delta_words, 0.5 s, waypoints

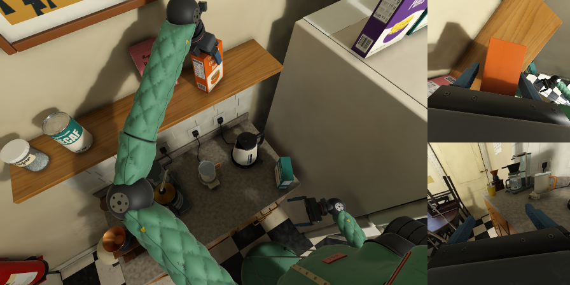R 329 1123 184, -99 7 -10, -10 0 99, 110. L -53 514 617, 22 92 32, 83 0 -56, 82. Camera 1292, -6 88 47, 100 6 0

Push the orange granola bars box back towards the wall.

R right 0 tipaway 0 L left 17 up 65 near 44 tipaway 3 ccw 7
